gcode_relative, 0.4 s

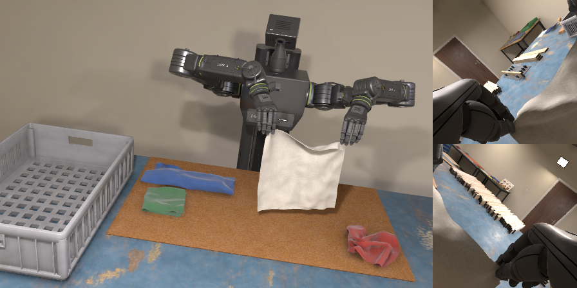R 584 -16 298, 26 18 -95, 90 32 31, 0, tips 11 38 105, 18 43 106, 2 40 107, -11 38 103, -23 40 92. L 584 211 298, 29 -11 -95, -89 32 -31, 0, tips 13 -38 104, 16 -48 106, 3 -46 106, -11 -40 102, -23 -41 92. Base. Camera 1856 -92 807, -91 -6 -41, -11 99 10

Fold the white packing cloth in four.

T1 G91 G1 X20.1 Y-1.9 Z-0.2 A-0.9 B-2.1 C0.5 S0.0
T2 G91 G1 X20.2 Y1.4 Z-6.9 A-0.1 B-1.5 C-0.5 S0.0
